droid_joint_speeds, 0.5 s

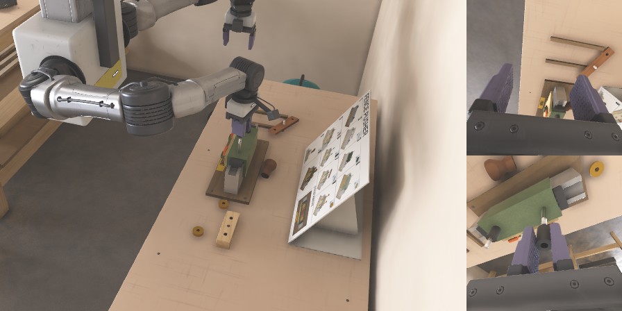R joints 110 25 -106 97 -73 81 -97, 525 -81 192, 0 0 -100, -27 -96 0, 19. L joints 92 65 -70 119 102 -108 -34, 420 321 249, 0 0 -100, 100 -1 0, 75. Torso joints 319. Base. Camera 716 -1164 989, -15 76 -63, 97 24 6

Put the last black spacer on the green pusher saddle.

[-0.02, 0.00, -0.01, 0.01, -0.02, -0.02, 0.01, 1.00, 0.00, 0.00, 0.00, 0.00, 0.00, 0.00, 0.00, 0.20, 0.000, 0.000, 0.000, 0.000]
